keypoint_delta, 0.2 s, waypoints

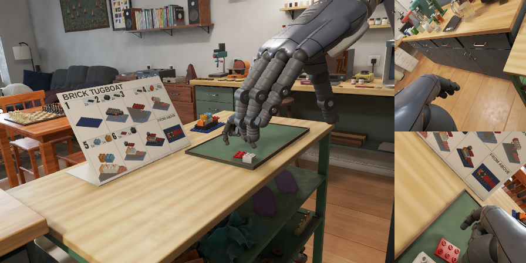R 122 342 976, 0 100 0, -89 0 46, 55, tips 15 -3 124, 16 90 123, 6 44 75, -10 41 66, -21 39 60. L 106 101 361, 0 100 0, 97 0 26, 96, tips 15 12 123, 21 -106 124, 4 -106 125, -13 -107 122, -28 -104 102. Base. Camera 396, -2 29 96, 100 6 0

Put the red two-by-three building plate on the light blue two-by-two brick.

R500523499490500505511500494t500507500i501487484m500500500r500500500l500500500 L500500500500500500500500500 B500500500
